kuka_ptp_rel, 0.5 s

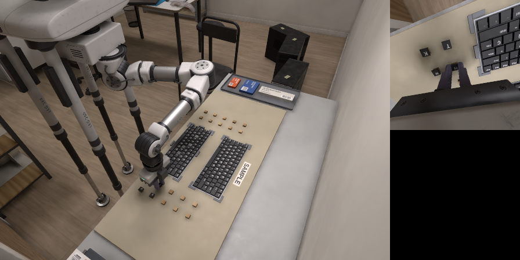R joints -20 94 96 121 90 82 90, 557 -267 30, 0 0 -100, 19 98 0, 17. Torso joints 618. Base. Camera 921 -640 807, -33 62 -71, 91 42 -5

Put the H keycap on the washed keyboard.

PTP_REL {A1 -8.58, A2 2.25, A3 -3.17, A4 5.93, A5 -2.94, A6 1.22, A7 1.81}
GRIP(15.0)
